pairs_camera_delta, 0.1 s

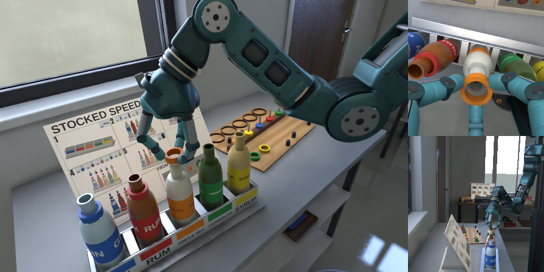R -59 31 448, -3 84 54, 97 -12 23, 32, tips 0 -24 152, 21 12 152, -21 12 151. Base. Camera 503, -6 -85 -52

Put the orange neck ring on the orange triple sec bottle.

position x=-1 y=+2 z=+1 rotation rx=+0.1 ry=-0.6 rz=+1.1 grip=-14 thumb thumb_x=+0 thumb_y=+16 thumb_z=-7 index index_x=-20 index_y=-12 index_z=-10 middle middle_x=+19 middle_y=-10 middle_z=-9 | base forward=+0 left=+0 turn_left=+0.0
